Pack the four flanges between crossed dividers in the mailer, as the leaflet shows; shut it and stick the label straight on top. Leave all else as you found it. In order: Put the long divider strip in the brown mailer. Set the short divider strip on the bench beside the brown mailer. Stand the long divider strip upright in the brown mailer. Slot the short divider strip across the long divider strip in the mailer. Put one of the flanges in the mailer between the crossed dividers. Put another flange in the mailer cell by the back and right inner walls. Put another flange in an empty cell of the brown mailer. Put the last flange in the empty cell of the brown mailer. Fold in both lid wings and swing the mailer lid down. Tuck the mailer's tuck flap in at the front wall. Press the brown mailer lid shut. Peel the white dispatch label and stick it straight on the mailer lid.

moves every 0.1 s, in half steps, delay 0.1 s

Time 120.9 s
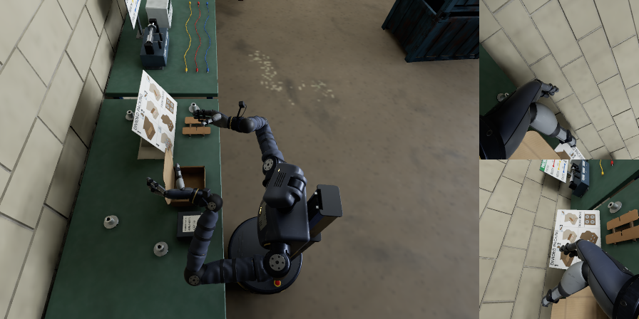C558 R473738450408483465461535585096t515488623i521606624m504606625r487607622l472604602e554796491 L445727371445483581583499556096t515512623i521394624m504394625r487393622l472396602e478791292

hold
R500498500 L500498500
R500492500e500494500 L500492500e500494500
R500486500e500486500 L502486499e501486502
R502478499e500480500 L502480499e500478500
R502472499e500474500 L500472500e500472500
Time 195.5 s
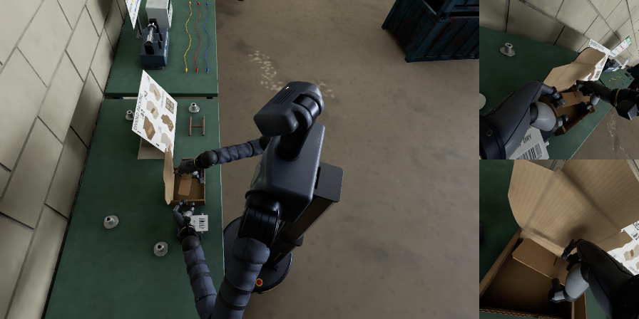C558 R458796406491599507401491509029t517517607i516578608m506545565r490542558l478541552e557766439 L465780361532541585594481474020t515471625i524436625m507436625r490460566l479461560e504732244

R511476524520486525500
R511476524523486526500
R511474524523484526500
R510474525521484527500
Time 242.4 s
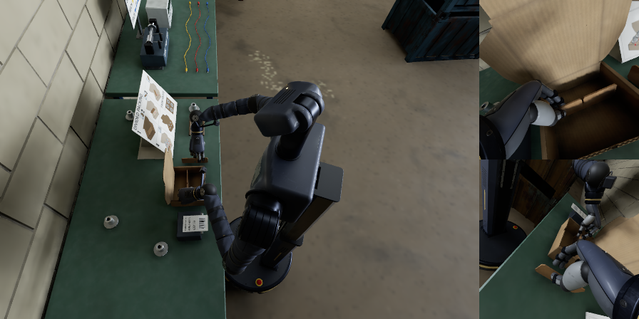C558 R472807441500600493507493400012t515534623i523561625m506561624r490540566l478539559e540739476 L458810387495595531599502511000t516459625i524446626m506446625r490457556l478458551e516768298

R500518500t499495501i500502500m500502501r500500501l500500502
R500518500t499497501i500502500
Rm500501501
hold
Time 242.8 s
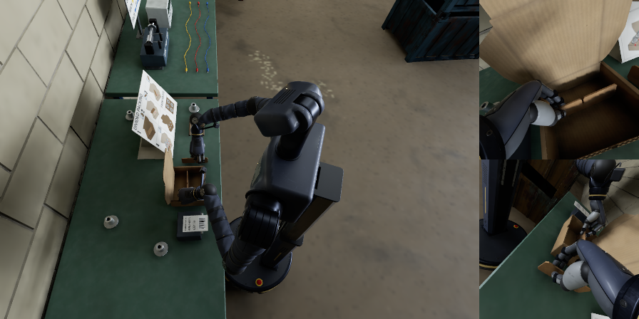C558 R472811441500600493507493401013t515533623i523560625m506562625r490540566l478539559e539740474 L458810387495595531599502511000t516459625i524446626m506446625r490457556l478458551e516768298

hold
R500500500t500505500i500496500m500495500
hold
Rm500495500
Rt500504500i500496500m500495500
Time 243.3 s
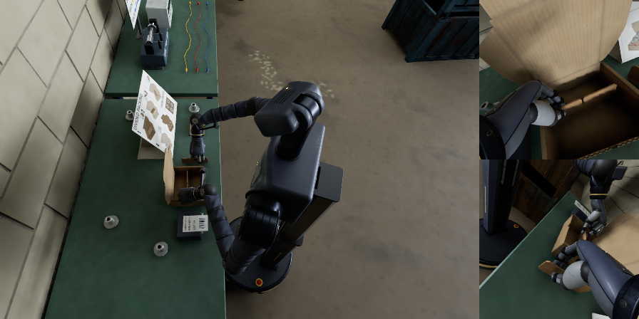C558 R472812441500600493507493401009t515535624i524559625m506559625r490540566l478539560e539740474 L458810387495595532599502511000t516459625i524446626m506446625r490457556l478458551e516768298

Rt500504500i500496500m500495500
Ri500496500m500495500
Ri500496500m500495500
Rt500501499i500499500m500499499
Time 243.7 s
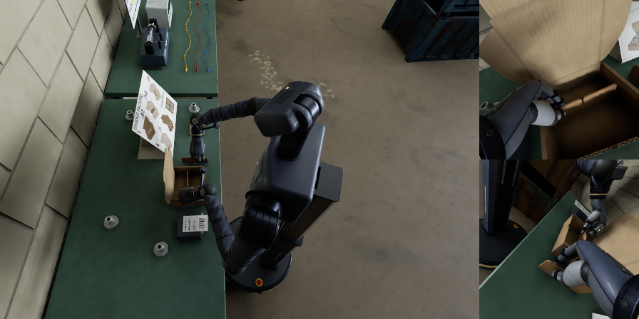C558 R472812441500600493507493401001t515538625i524555625m506554626r490540566l478539560e539740474 L458810386495595532599502511000t516459625i524446626m506446625r490457556l478458551e516768298

Rt501506498i499499499m500497498r500500499l501500499
Rt501512496i499497498m500496497r500500497l501500497
Rt502514495i499495498m499494497
Rt501513496r500500497
